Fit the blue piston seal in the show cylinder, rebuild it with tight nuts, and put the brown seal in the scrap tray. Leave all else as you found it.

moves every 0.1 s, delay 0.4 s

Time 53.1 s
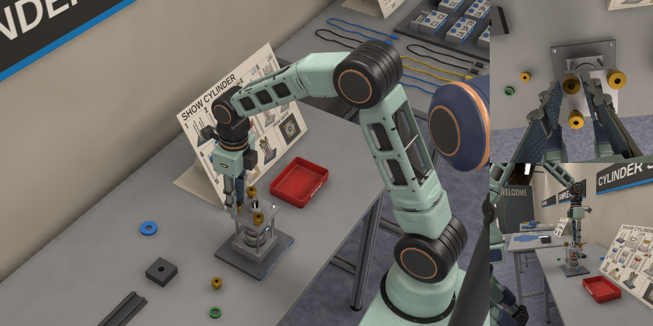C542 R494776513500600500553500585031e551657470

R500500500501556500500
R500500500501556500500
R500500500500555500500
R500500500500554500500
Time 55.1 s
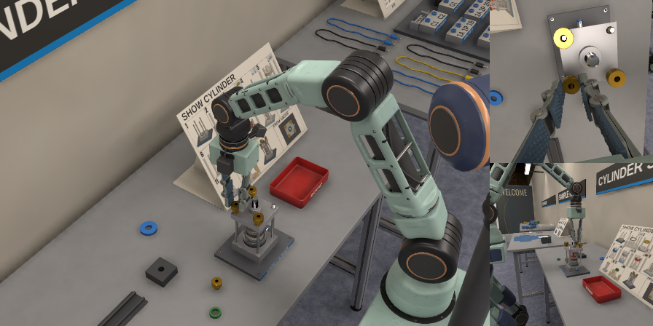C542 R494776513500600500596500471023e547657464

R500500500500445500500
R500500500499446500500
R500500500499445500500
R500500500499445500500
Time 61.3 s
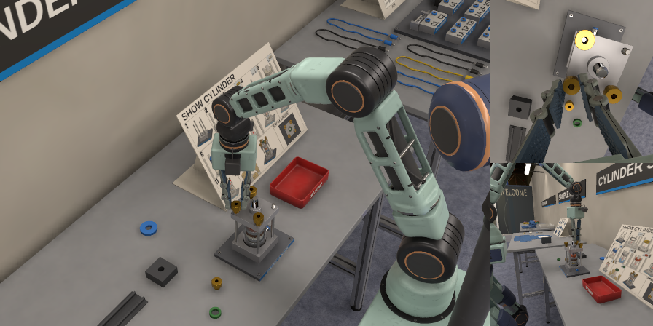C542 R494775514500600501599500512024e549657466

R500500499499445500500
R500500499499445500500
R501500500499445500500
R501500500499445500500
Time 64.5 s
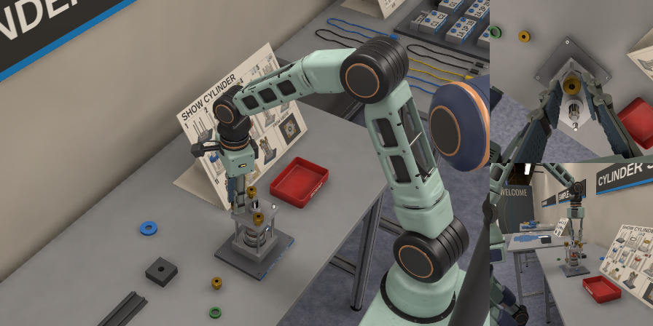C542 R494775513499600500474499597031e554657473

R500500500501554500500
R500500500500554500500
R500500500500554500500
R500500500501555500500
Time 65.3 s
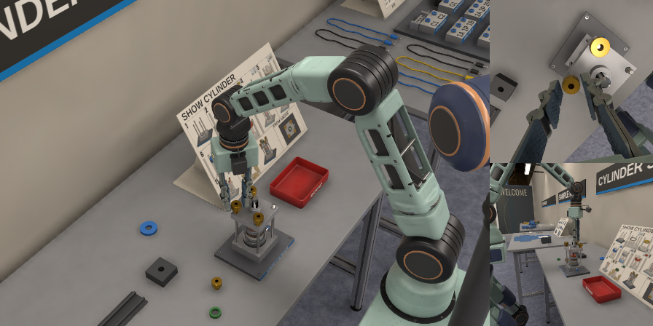C542 R494775513500600500599500517031e548657466

R500500500500554500500
R500500500501551500500
R500500500501531500500
R500500500500510500485
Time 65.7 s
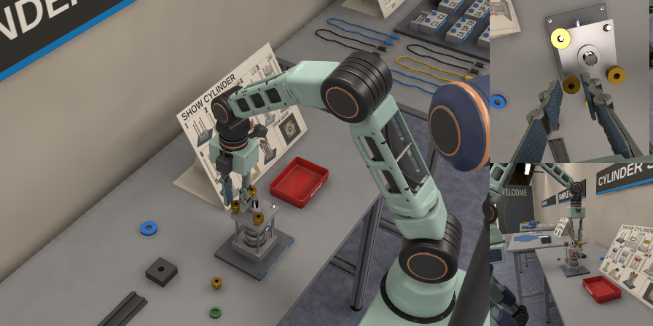C542 R494775513500600500579500439031e545658462

hold
R500500500500496500500
R500500500500477500500
R500500500500456500500
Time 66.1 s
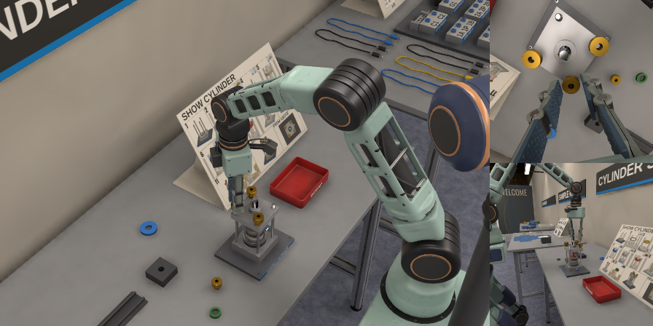C542 R494775513500600500522500402031e542659458

R500500500499446500500
R500500500499446500490
R500500500499445500500
R500500500499445500500
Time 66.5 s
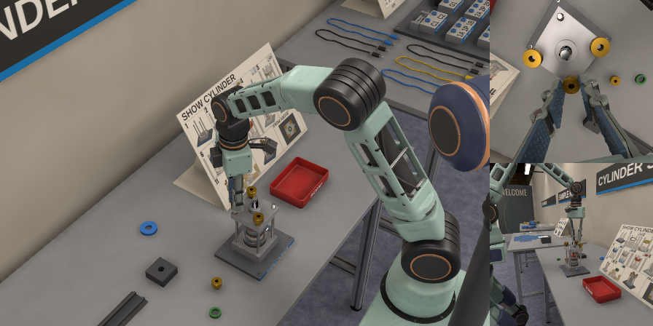C542 R494775513500600500544500410024e544658460

R500499500499445500500
R500499500499445500500
R500499500499444500500
R500499500500446500500
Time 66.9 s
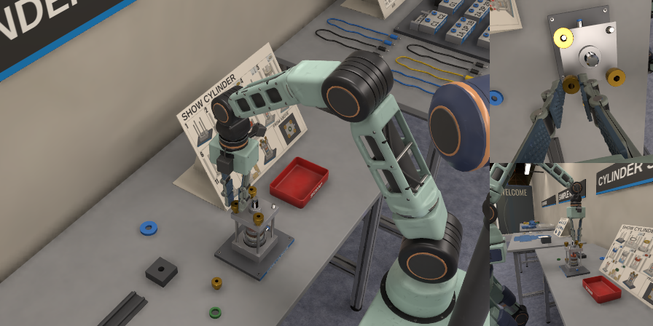C542 R494775513500600500593500462023e546657463

R500499500500446500500
R500499500499445500500
R500498500499445500500
R500498500499445500500
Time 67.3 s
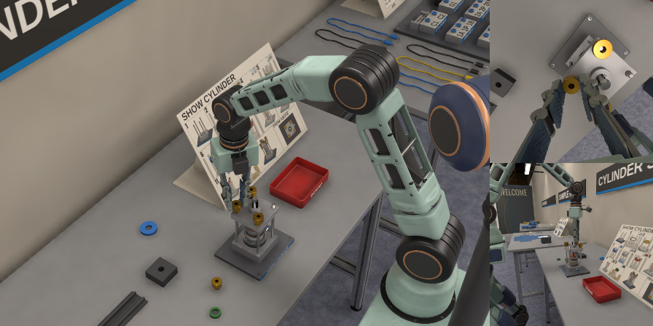C542 R494775513500600500585500552023e550657468

R500498500499445500500
R500498500499446500500
R500498500499445501500
R500498500499445501500
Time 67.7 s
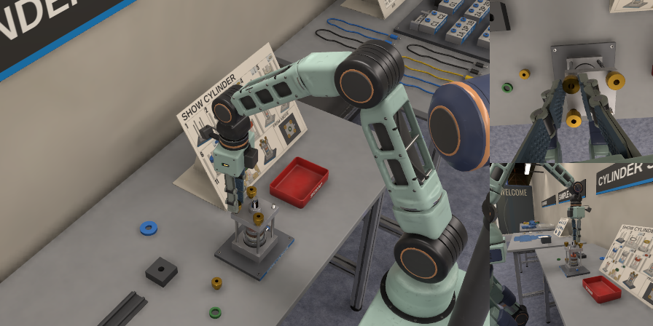C542 R494775513500600500519500598023e553657472

R500497500499445500500
R500497500500446500500
R500497500500445501500
R500497500499445501500
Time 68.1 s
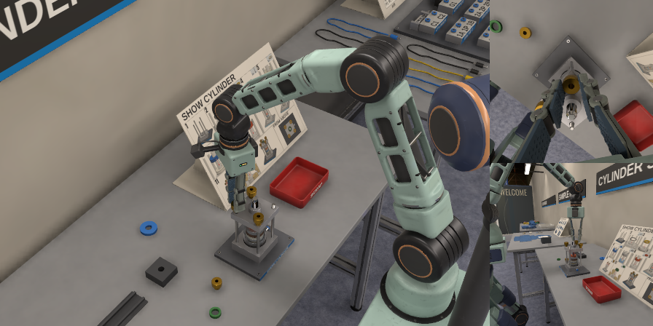C542 R494775513500600500440500580023e556657475

R500496500499446500500
R500496500500449501500
R500496500500468501500
hold
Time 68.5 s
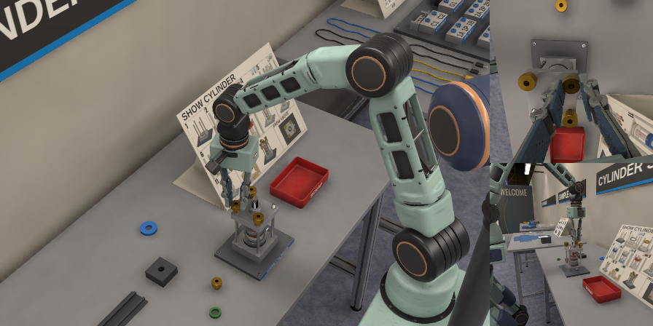C542 R494775513500600500402500520023e558657478

R501501500500499500500
hold
R500498499
R500489499
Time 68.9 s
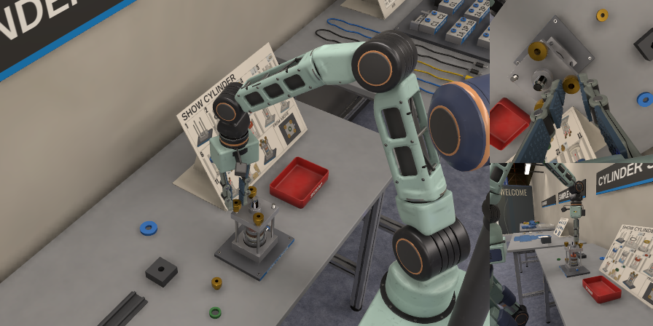C542 R494774514500600500412500453023e560658482

R500481498500504500500
R501482489500521500500
R500490478500539499500
R500504469500547499500
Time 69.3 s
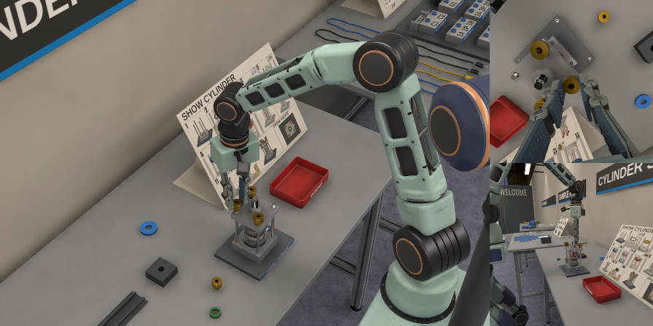C542 R494773513500600500412500452023e561657481

R500517465500549499500
R500525465500550500500
R500528468500550500500
R500532471500551500500
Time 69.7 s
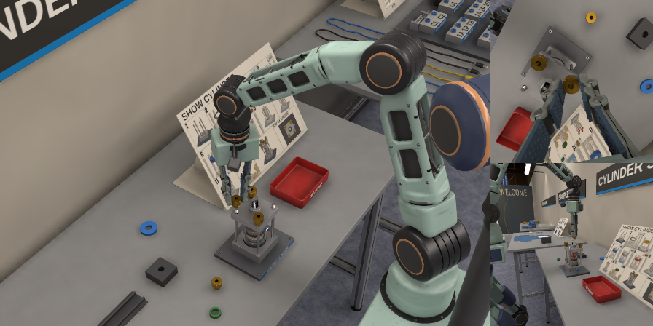C542 R494767507500600500400500491023e562654473

R500535474500551500500
R501536475500550500500
R501537475500551500500
R500536477501550500500
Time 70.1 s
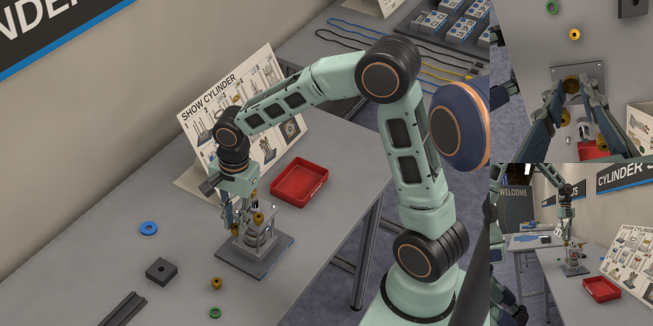C542 R494779492500600500422500562023e556654468

R501537479501551500500
R501535484500550500500
R501531489500546500500
R500524495500529500500
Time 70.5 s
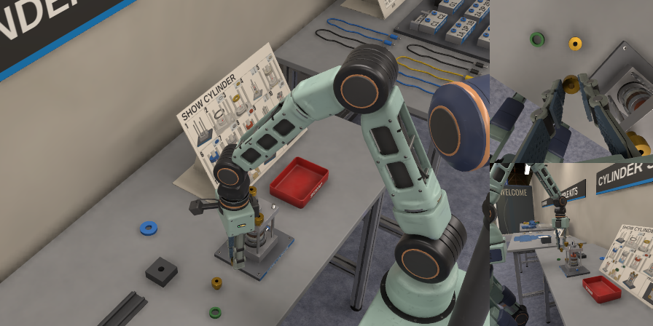C542 R494795481500600500486500599023e545658465

R500516499501511501500
R500508500
R501502500500500500500
hold
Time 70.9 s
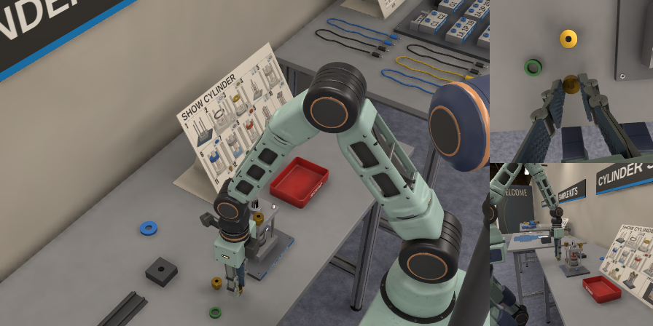C542 R495808476500600500548500588023e536663461

hold
R500501499
R500501499500500500514
hold
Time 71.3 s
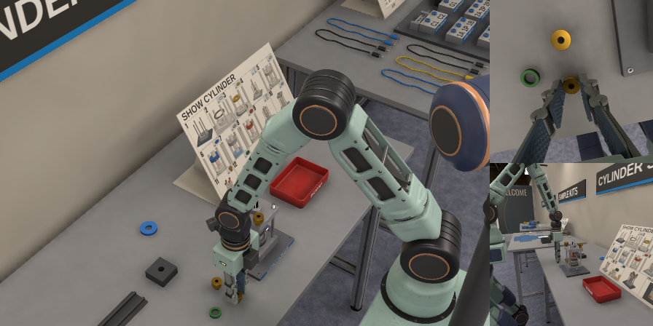C542 R494812475499600501557500582023e533665461

R500500500
hold
R500498500
R500491500500501499500
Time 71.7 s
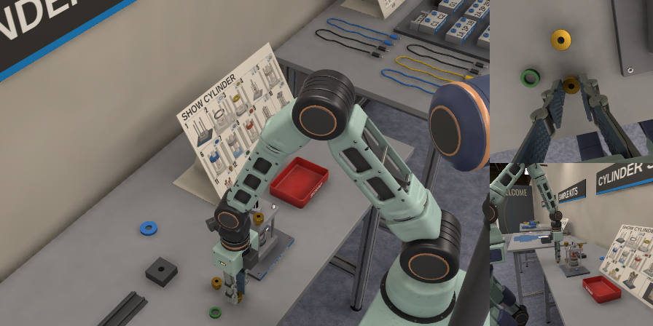C542 R494812475499600501557500582025e533665461

R501482501500505499500
R501473503500521500500
R503469506500538500500
R504467510500546500500
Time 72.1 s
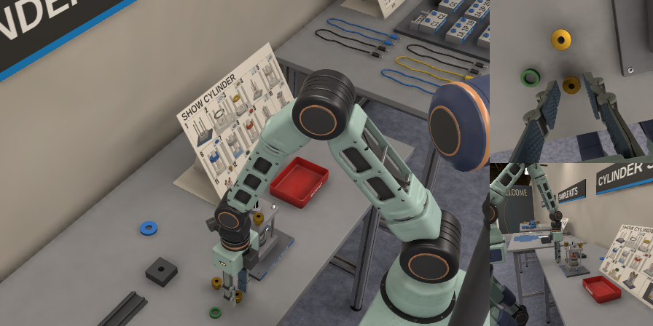C542 R494811475500600500557500582037e534665460

R505468513501547500500
R506468515501547500500
R507467516500549500500
R507467517500549500500
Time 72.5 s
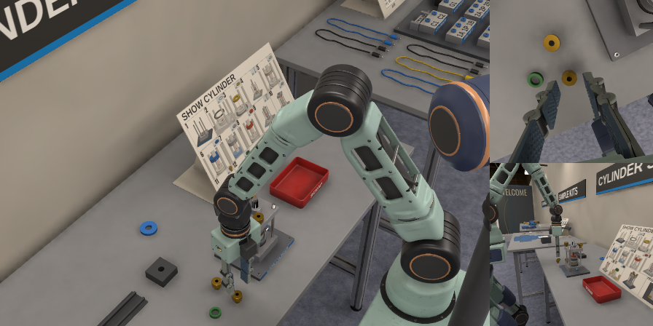C542 R495801477500600500579500561037e540660456

R507469517501548499500
R507470518501549499500
R508471519501548500500
R509472521501548500500
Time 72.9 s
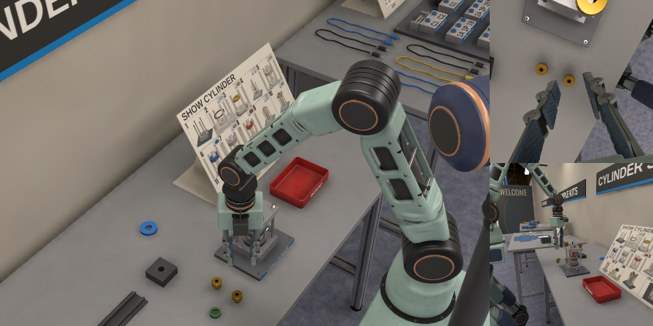C542 R498785484499600500599501483037e551653450

R511475524500549500500
R512483528500548500500
R512493529500546499500
R508509520501538499500
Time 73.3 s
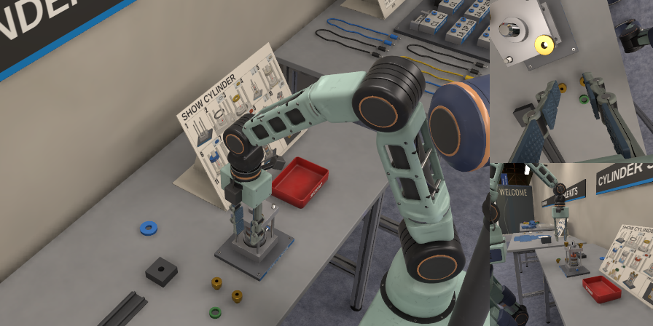C542 R502772491500600500563500422037e558650449

R504523510501527500500
R502525503501514500500
R501520501
R500511500
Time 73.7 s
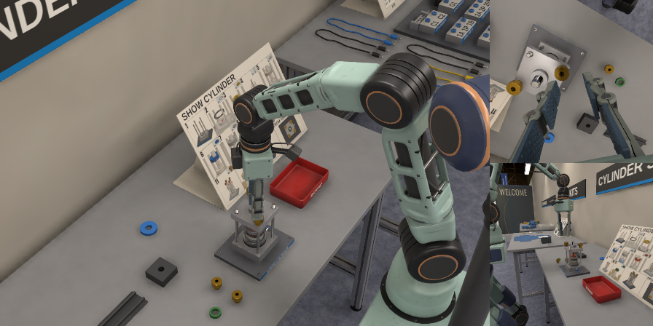C542 R506766502500600499504499400037e558650450

R500504499
hold
hold
R499500500500499500479
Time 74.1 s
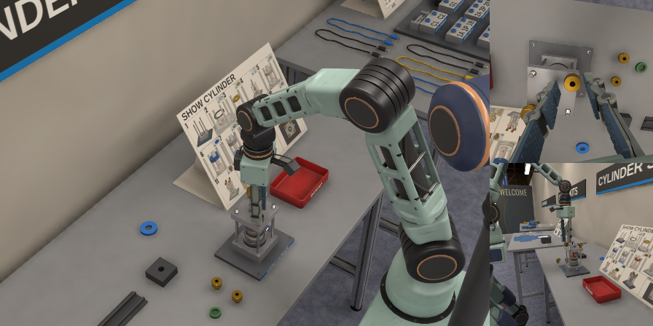C542 R507776504500600500479500402037e550654450

R499501499500496500500
R500501499499477500500
R501500500499456500500
R500500500499446500500
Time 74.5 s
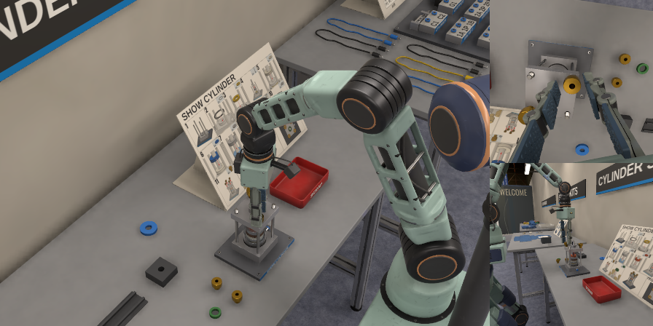C542 R507776504500600500479500402037e551654450

R500500500500444500500
R500500500499445500500
R500500500499445500490
R500500500499446499500
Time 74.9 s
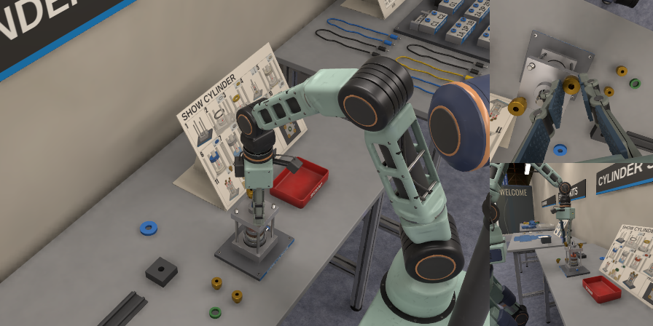C542 R507777504500600500523500403024e553653453

R500500500499446499500
R500500500499445499500
R500500500499444499500
R500500500499445499500
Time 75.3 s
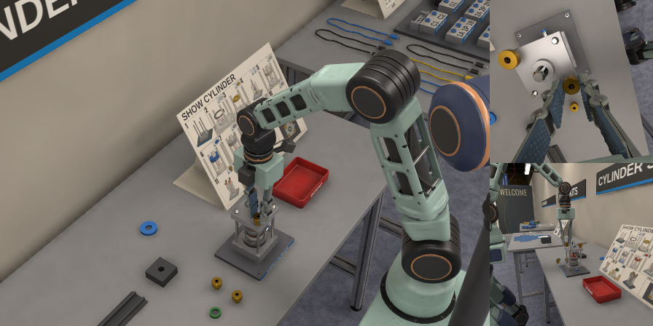C542 R507777504500600500583500444023e555652455

R500500500499445499500
R500500500499445500500
R500500500499445500500
R500500500499444500500
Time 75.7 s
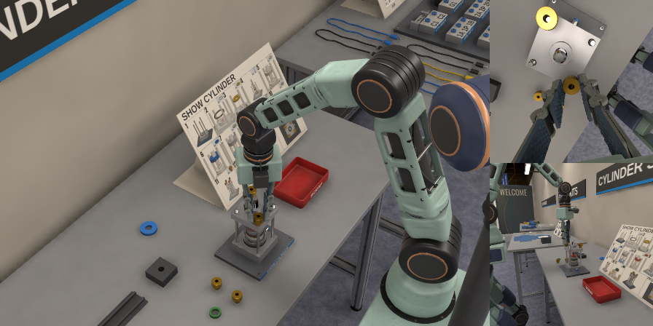C542 R507776504500600501598500522023e557652458

R500500500499445500500
R501500500499445500500
R501500500499445500500e502500502
R501500500499445500500
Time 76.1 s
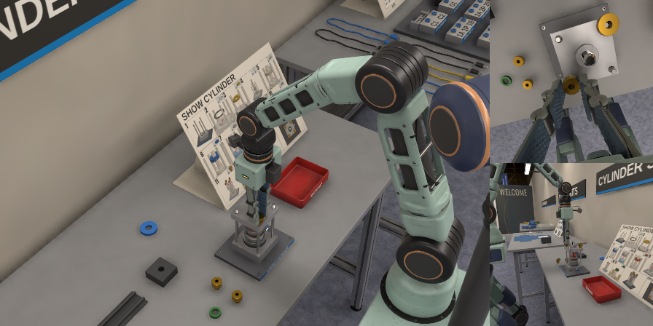C542 R507776504500600501549500587023e559652461

R500499501499445500500
R500499501499445499500
R500499501499446499500
R500499501499445500500
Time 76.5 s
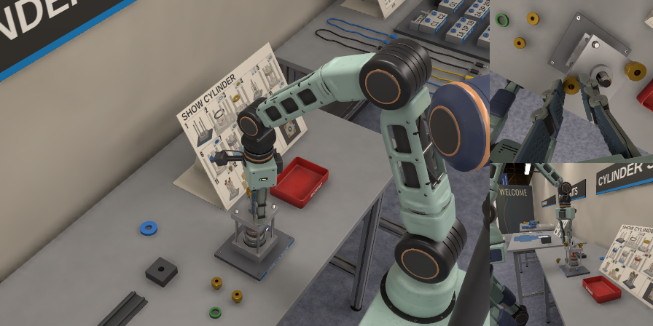C542 R507776504499600501459499591023e561652463

R500499501500445500500
R500499501500444500500
R500499501500448500500
R500499501500468500500
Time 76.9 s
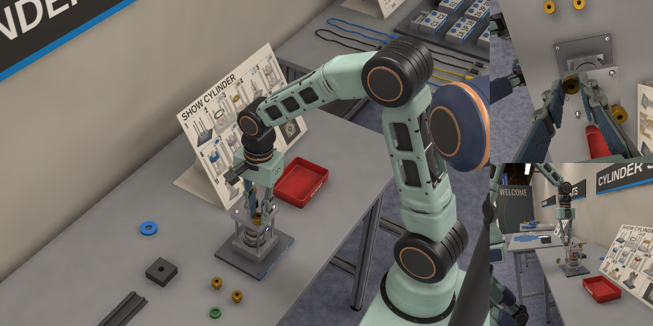C542 R507776504500600500405500532023e562652465

R500499501500489500500
hold
hold
R500499501500501500510
